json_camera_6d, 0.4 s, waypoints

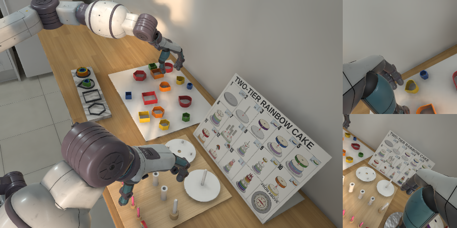R -47 167 659, -6 71 70, 84 -35 42, 119, tips 21 -14 152, 30 130 154, 6 130 155. L -4 -215 1301, -4 71 70, -84 35 -41, 52, tips 22 -22 153, 33 -94 155, 9 -94 154. Base. Camera 1711, 6 -71 -70
{"right": {"position": [-0.047, 0.167, 0.659], "rotation": [-0.541, -0.610, 0.579, 0.839, -0.346, 0.420], "gripper": 0.119, "thumb": [0.021, -0.014, 0.152], "index": [0.030, 0.130, 0.154], "middle": [0.006, 0.130, 0.155]}, "left": {"position": [-0.004, -0.215, 1.301], "rotation": [0.542, 0.605, -0.583, -0.839, 0.355, -0.412], "gripper": 0.052, "thumb": [0.022, -0.022, 0.153], "index": [0.033, -0.094, 0.155], "middle": [0.009, -0.094, 0.154]}, "base": [0.000, 0.000, 0.000]}

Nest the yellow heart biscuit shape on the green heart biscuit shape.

{"right": {"position": [-0.047, 0.167, 0.659], "rotation": [-0.541, -0.612, 0.577, 0.839, -0.347, 0.419], "gripper": 0.119, "thumb": [0.021, -0.014, 0.152], "index": [0.030, 0.130, 0.154], "middle": [0.006, 0.130, 0.155]}, "left": {"position": [0.046, -0.205, 1.321], "rotation": [0.703, 0.525, -0.480, -0.710, 0.483, -0.512], "gripper": 0.052, "thumb": [0.021, -0.022, 0.153], "index": [0.033, -0.095, 0.154], "middle": [0.009, -0.094, 0.154]}, "base": [0.000, 0.000, 0.000]}
